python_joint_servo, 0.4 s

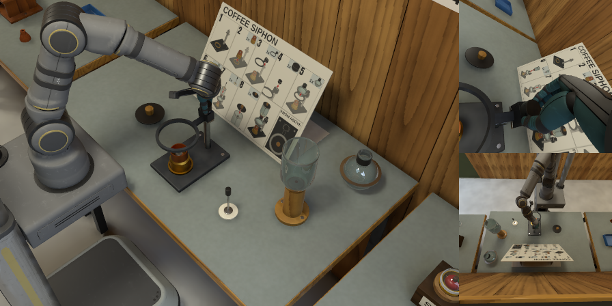R joints 17 14 -18 112 49 58 -108, 431 -119 180, -1 -1 -100, 71 71 -1, 23, tips 12 21 104, 14 57 105, 2 55 104. Torso joints 512. Base. Camera -213 -915 1178, 44 48 -76, 74 -68 0
arm.servo_j([0.293, 0.245, -0.317, 1.953, 0.859, 1.018, -1.878])
arm.gripper.move(0.023)
arm.move_thumb(0.012, 0.021, 0.104)
arm.move_index(0.014, 0.057, 0.105)
arm.move_middle(0.002, 0.055, 0.104)
torso.move(0.512)
base.move(0.000, 0.000, 0.000)

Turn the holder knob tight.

arm.servo_j([0.148, -0.026, -0.283, 2.269, 0.614, 0.350, -0.879])
arm.gripper.move(0.008)
arm.move_thumb(0.017, 0.056, 0.088)
arm.move_index(0.016, 0.033, 0.095)
arm.move_middle(0.003, 0.046, 0.100)
